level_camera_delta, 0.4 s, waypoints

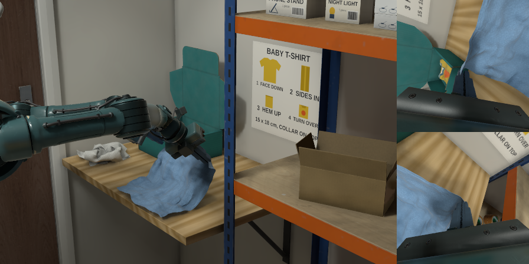R 14 622 1633, 61 71 36, 79 -57 -22, 2. L -131 624 1816, 58 65 48, -44 76 -48, 2. Base. Camera 754, 0 31 95, 100 1 0

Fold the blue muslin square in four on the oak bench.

R532502525500500500499 L529503524500500500498 B500500500
